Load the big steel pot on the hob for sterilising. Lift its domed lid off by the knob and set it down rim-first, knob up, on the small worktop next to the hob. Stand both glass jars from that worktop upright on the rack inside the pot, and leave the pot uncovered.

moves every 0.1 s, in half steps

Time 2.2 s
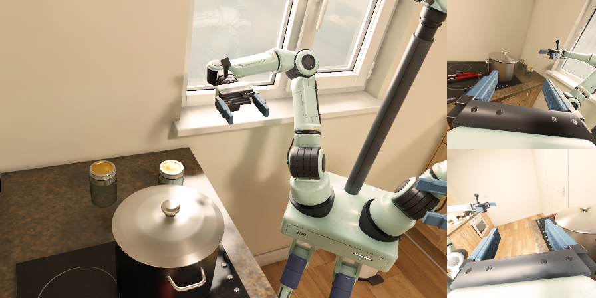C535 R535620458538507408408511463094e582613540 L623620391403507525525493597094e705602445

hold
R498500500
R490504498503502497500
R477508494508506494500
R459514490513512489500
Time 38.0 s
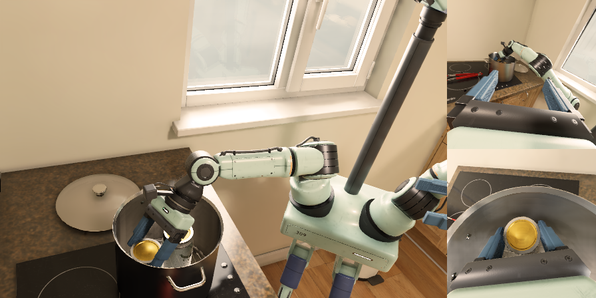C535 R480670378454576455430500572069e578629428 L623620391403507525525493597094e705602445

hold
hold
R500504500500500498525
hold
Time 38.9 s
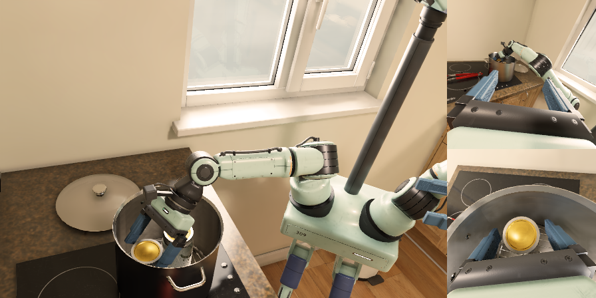C535 R480670378454577455430500572094e578629428 L623621391403507525525493597094e705602445

R514450512
R522434520500500498500
R537428534503498497500
R550432548506498493500e537462524
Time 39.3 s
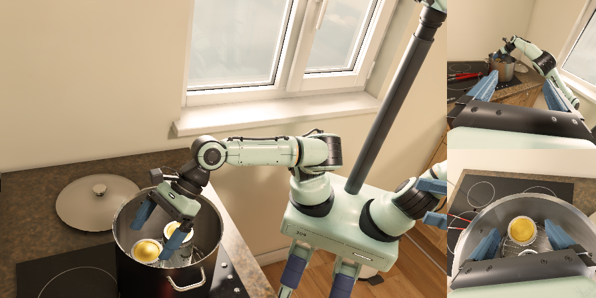C535 R483660381455577455430500571094e580624432 L623621391404507525525493597094e705602445

R563438561508498492500e549462527
R571440569511500488500
R576440575514500487500
R578438577516500485500
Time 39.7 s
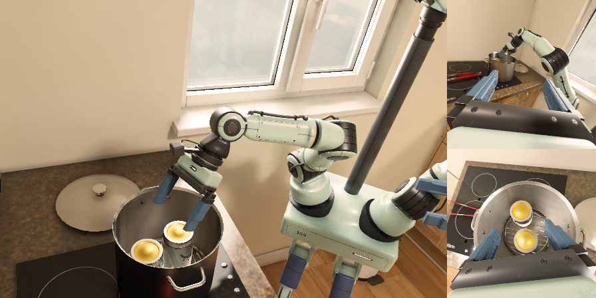C535 R495649393460582460430500571094e589617437 L623621391404507525525493597094e705602445

R574444574516500485500
R569450569514502485500
R561458561512502486500
R551466550511502490500
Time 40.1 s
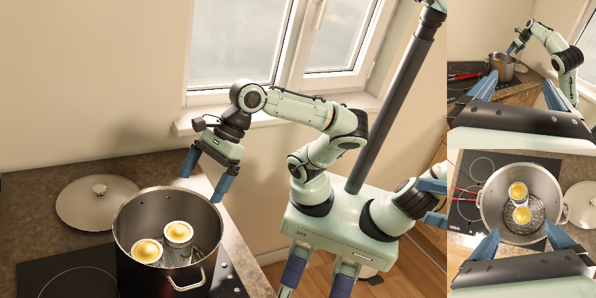C535 R507639405466588467430500571094e596612443 L623621391404507525525493597094e705602445

R538476536508500492500
R527484525
R513490514503500497500
hold
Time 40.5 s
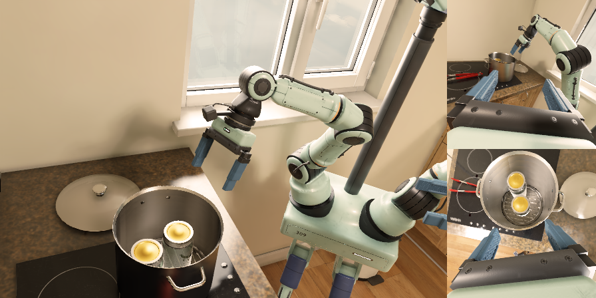C535 R513636410469590470430500571094e599610445 L623621391404507525525493597094e705602445

hold
hold
hold
hold
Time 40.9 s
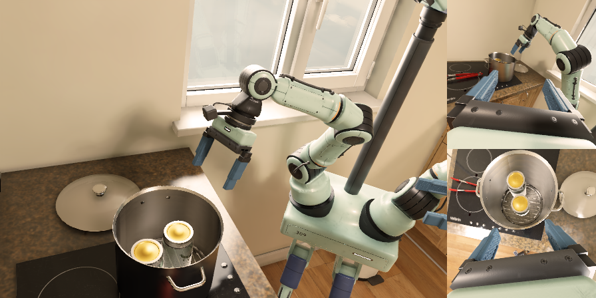C535 R513636411470591470430500572094e598610445 L623621391403507525525493597094e705602445

hold
hold
hold
hold
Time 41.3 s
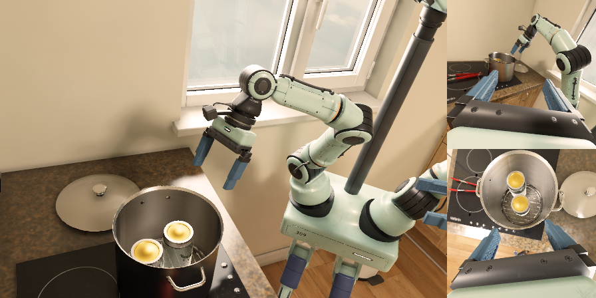C535 R513636411470591470430500572094e598610445 L623621391403507525525493597094e705602445

done
